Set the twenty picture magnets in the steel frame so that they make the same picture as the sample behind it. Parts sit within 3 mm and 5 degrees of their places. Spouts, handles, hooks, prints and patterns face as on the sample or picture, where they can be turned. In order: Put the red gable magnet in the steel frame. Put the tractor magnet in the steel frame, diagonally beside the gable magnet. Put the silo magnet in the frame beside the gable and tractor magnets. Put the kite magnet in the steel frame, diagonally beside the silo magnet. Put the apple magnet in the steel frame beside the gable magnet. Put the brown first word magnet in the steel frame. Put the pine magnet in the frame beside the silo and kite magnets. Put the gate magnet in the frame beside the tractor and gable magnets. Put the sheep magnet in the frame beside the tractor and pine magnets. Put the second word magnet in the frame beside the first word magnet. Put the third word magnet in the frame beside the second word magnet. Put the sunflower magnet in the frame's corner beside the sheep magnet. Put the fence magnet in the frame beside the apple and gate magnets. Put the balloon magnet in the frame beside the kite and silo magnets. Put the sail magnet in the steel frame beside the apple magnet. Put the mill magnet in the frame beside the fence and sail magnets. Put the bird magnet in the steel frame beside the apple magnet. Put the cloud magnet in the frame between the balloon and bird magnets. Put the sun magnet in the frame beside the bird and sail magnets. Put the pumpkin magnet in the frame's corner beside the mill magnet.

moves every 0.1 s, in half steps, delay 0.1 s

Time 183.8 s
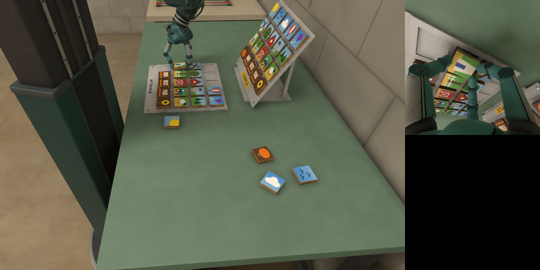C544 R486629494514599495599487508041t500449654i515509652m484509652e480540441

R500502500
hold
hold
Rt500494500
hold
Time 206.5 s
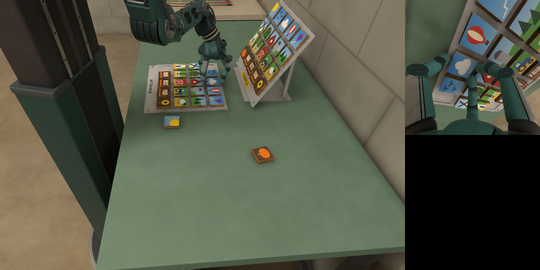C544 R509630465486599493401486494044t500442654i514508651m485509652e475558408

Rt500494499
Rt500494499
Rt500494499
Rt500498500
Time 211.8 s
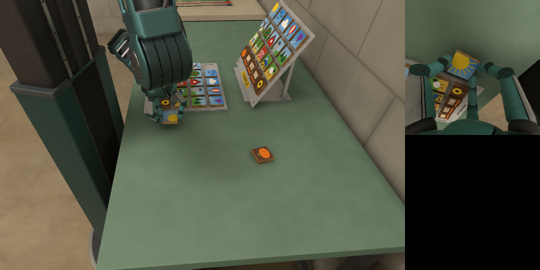C544 R474625409502600506400502499041t500448654i515509651m484509652e488550351

R514466519512540498500
R519480528515556500500
R521490533517568501500
R522494537518574505500
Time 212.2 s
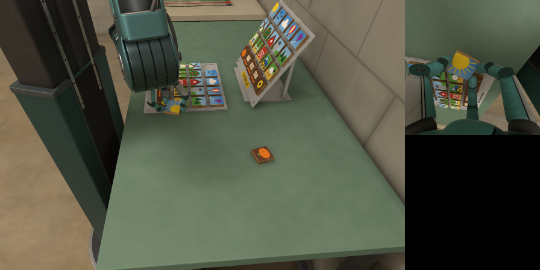C544 R477620414506599514405501533041t500448654i515509651m484509652e481551350

R525494540521574506500
R525494540523572506500
R523494541525570507500
R523494539528568510500
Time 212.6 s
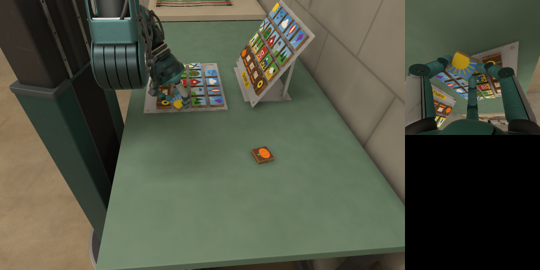C544 R483619423513596526438488577041t500448654i515509651m484509652e468555355

R521494540531566511500
R521494542528564515500
R521494542525562520500
R520496544524562522500
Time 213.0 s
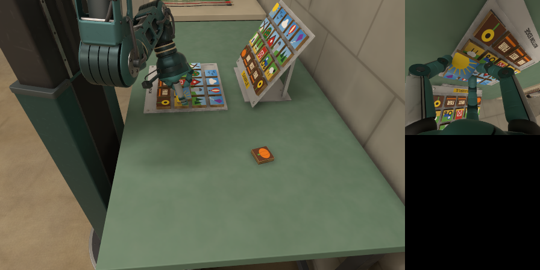C544 R488618432519591538484465592041t500448654i515509651m484509652e462557361

R520496544524562524500
R519498542518562526500
R519500542515560529500
R518500545513560529500
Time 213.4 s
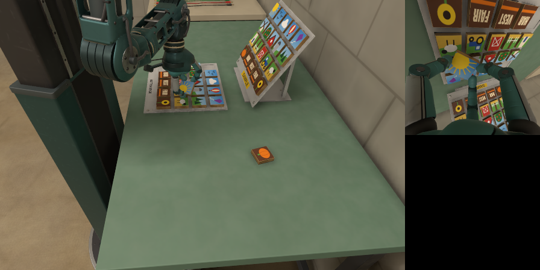C544 R492617442522588542535453581041t500448654i515509651m484509652e459559370

R519498547511560530500
R519500547508560531500
R518502545504562532500
R518504545497562532500
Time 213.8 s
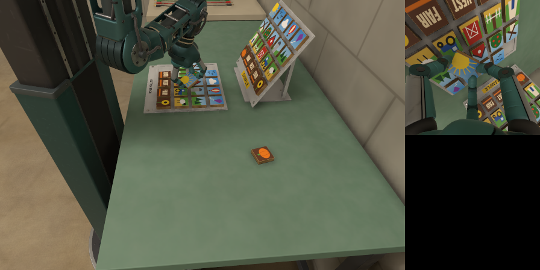C544 R497617453520591537581464546041t500448654i515509651m484509652e464561384

R519504547491562532500
R519506547487564531500
R519508547484566528500
R519508547482568524500
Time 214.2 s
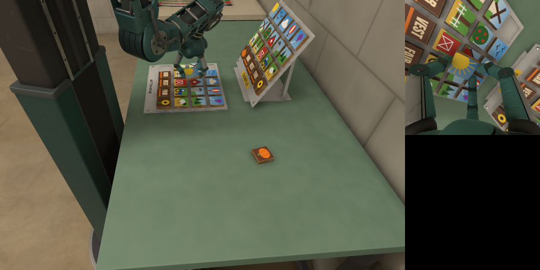C544 R500619462513597523598485509041t500448654i515509651m484509652e471560394

R519506547482568522500
R518506545483568518500
R518504545483568514500
R518504545486568509500
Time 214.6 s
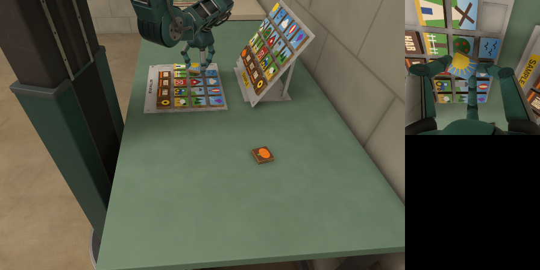C544 R504621473504600502588498453041t500448654i515509651m484509652e481557409

R519504547487570506500
R518506545488570502500
R518506545487568500500
R517510543489568499500
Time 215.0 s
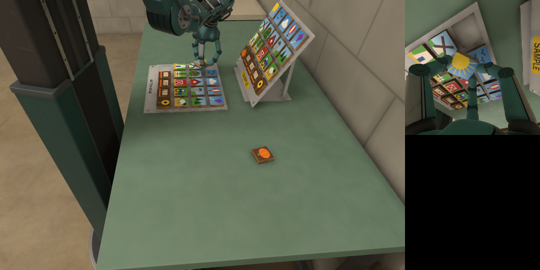C544 R508622483499600490553492415041t500448654i515509651m484509652e484553417

R519514540492564496500
R514516533494554494500
R510516526494540495500
R507514515495524497500
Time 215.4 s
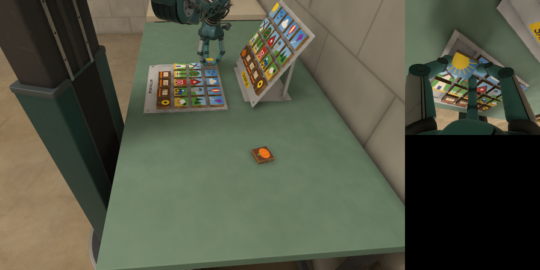C544 R511625490497599486517486402041t500448654i515509651m484509652e486550423

R504510505497512499500
hold
R500500500
hold
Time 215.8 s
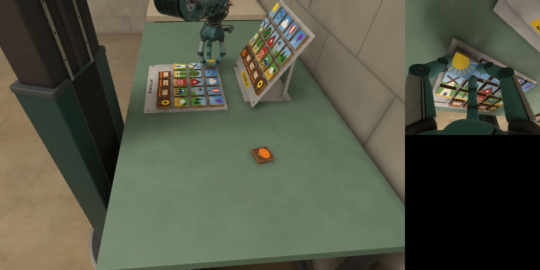C544 R512627491496599484509484402041t500448654i515509651m484509652e486548427

hold
R500508500502502499500
R499516498504502501500
R499516498504502501500
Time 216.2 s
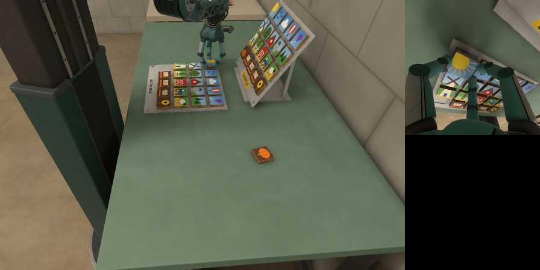C544 R512628491496599485508485401041t500448654i515509651m484509652e486548427

R499510498
R500506500
R502504499
hold
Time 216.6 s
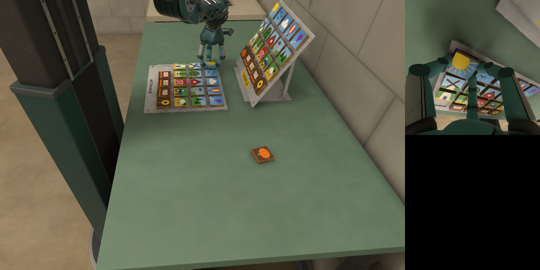C544 R512630491496599487507487401041t500449654i515509651m484509652e486548426

hold
Rt500504500
hold
Rt500494500
hold
Rt500494500
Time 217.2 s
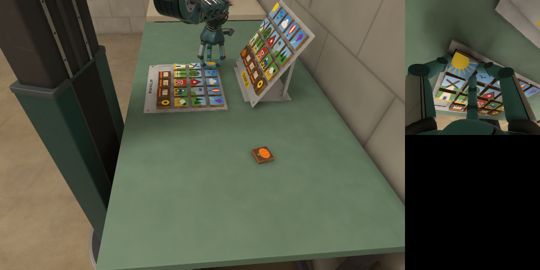C544 R512630491496599487507488401043t500446654i515509651m484509652e487549426

Rt500494500
Rt500494500
Rt500494499
Rt500494499
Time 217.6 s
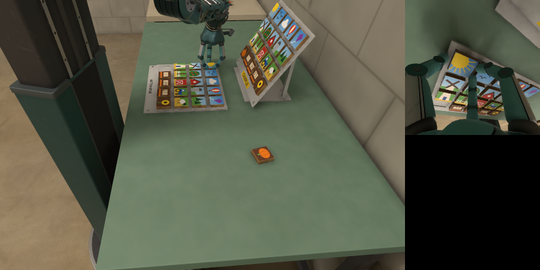C544 R512630491496599487507487401046t500440654i514508651m485509652e487548426

Rt500494499
hold
Rt500498500
Rt500501500
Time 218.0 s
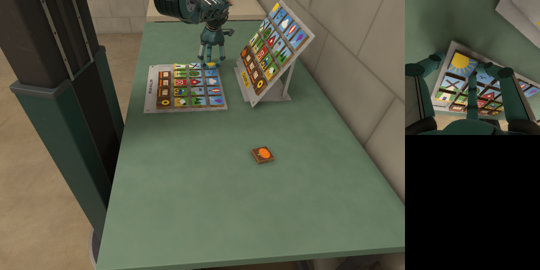C544 R512630491496599487507487401050t500434653i514508651m485509652e487548426

Rt500502500
hold
R500498500
R499492498
R500484494
R501476489
R503470484500502500500
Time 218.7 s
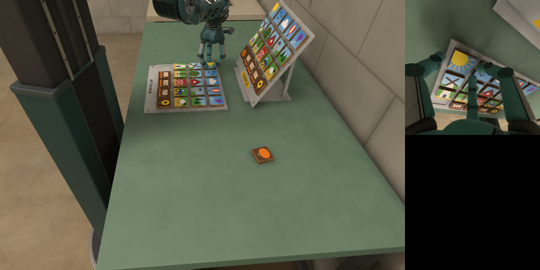C544 R512628490496599487507487401049t500435653i514508651m485509652e486549425

R508472470499506498500
R512478450501510497500
R519488421501514497500
R524496396501518497500
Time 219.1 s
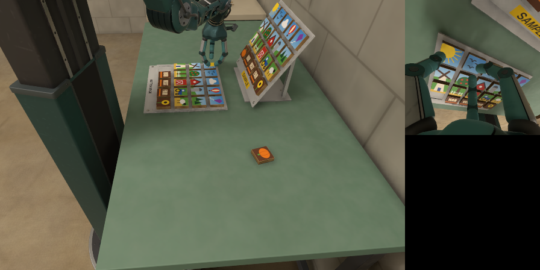C544 R514622482497599488501488401049t500435653i514508651m485509652e483553417

R527500385503524497500
R529502384503526497500
R528502382501528496500
R528502382501532496500
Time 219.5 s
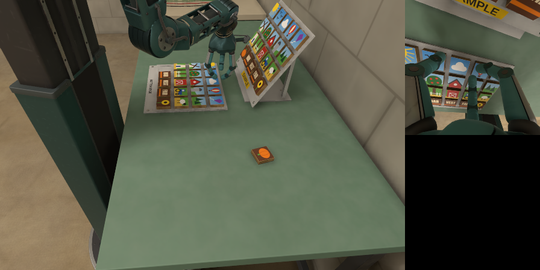C544 R521622453497600492480491402049t500435653i514508651m485509652e473560394

R529500384501536496500
R529500384501538496500
R528502382501540496500
R530502382501542496500
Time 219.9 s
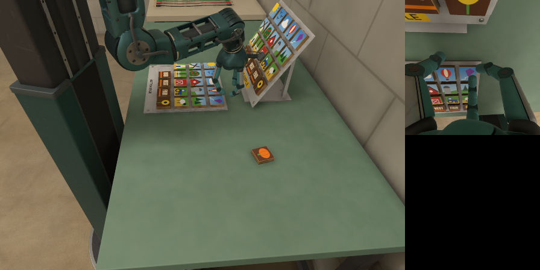C544 R527622428498600495453494412049t500435653i514508651m485509652e462561385

R530502382501546496500
R530502382501548496500
R530502382501550496500
R531504384501550497500
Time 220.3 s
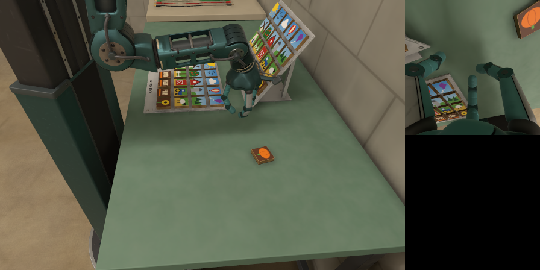C544 R533622405499600497428497431049t500435653i514508651m485509652e456560385

R531510384501546497500
R531514390499542498500
R526516408499536498500
R519516427499526498500
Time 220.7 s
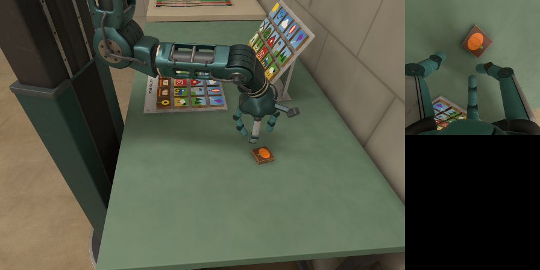C544 R539624381500600500409500459049t500435653i514508651m485509652e458561388

R513514454500516500500
R506510479
R503506495498502501500
R502502499
